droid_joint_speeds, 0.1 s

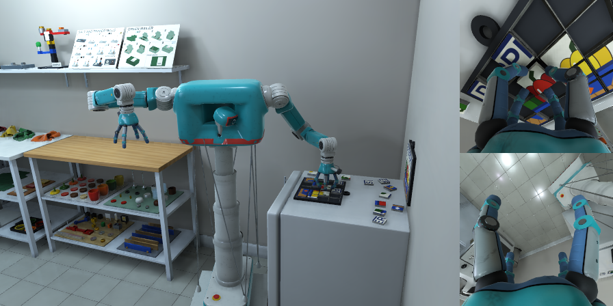R joints 49 84 -30 128 101 -102 -33, 335 -349 334, 0 0 -100, 0 100 0, 126, tips 0 -73 123, 72 0 123, 0 72 123, -72 0 123. L joints -41 25 29 124 -140 93 -32, 92 518 28, 1 0 -100, 97 -24 1, 40, tips 0 27 123, 27 0 123, 0 -26 122, -27 0 123. Torso joints 592. Base. Camera 1764 307 756, -94 -15 -31, -14 99 -4

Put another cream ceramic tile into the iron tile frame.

[0.00, 0.00, 0.00, 0.00, 0.00, 0.00, 0.00, 0.00, 0.000, 0.000, 0.000, 0.000, 0.000, 0.000, 0.000, 0.000, 0.000, 0.000, 0.000, 0.000, -0.01, -0.01, -0.02, 0.00, -0.02, -0.02, 0.00, 0.79, 0.000, 0.050, 0.015, 0.065, 0.005, 0.020, 0.000, -0.061, 0.016, -0.065, 0.005, 0.020, 0.000, 0.000, 0.000, 0.00]
